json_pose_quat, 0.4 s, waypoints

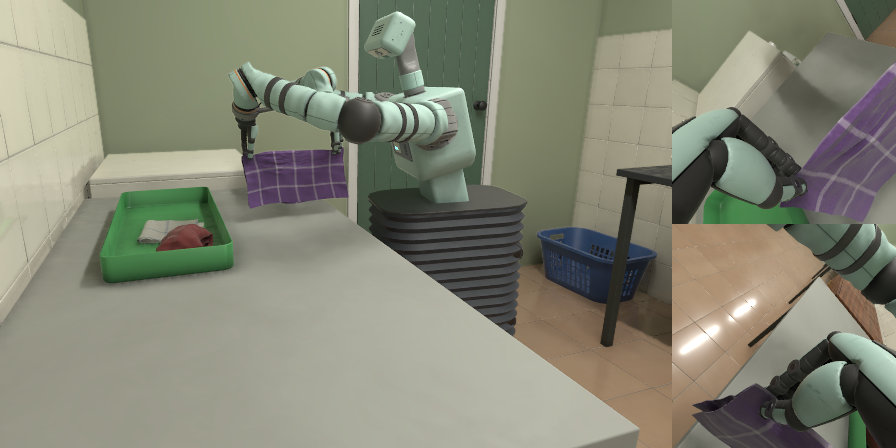R 350 126 170, 0 0 -100, -17 99 0, 0, tips 13 28 105, 19 38 104, 5 40 106. L 579 166 169, 0 0 -100, -17 99 0, 0, tips 12 -28 105, 16 -40 105, 4 -40 106. Base. Camera 564 1439 346, -15 -95 -28, -99 16 0
{"right": {"position": [0.350, 0.126, 0.170], "rotation": [0.001, 0.084, -0.996, 0.002], "gripper": 0.000, "thumb": [0.013, 0.028, 0.105], "index": [0.019, 0.038, 0.104], "middle": [0.005, 0.040, 0.106]}, "left": {"position": [0.579, 0.166, 0.169], "rotation": [0.002, -0.084, 0.996, 0.000], "gripper": 0.000, "thumb": [0.012, -0.028, 0.105], "index": [0.016, -0.040, 0.105], "middle": [0.004, -0.040, 0.106]}, "base": [0.000, 0.000, 0.000]}

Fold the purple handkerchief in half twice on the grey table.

{"right": {"position": [0.356, 0.082, 0.140], "rotation": [0.001, 0.084, -0.996, -0.016], "thumb": [0.014, 0.047, 0.098], "index": [0.016, 0.028, 0.100], "middle": [0.004, 0.034, 0.103]}, "left": {"position": [0.586, 0.121, 0.140], "rotation": [0.000, -0.083, 0.997, 0.001], "thumb": [0.015, -0.047, 0.098], "index": [0.016, -0.028, 0.100], "middle": [0.004, -0.034, 0.103]}}
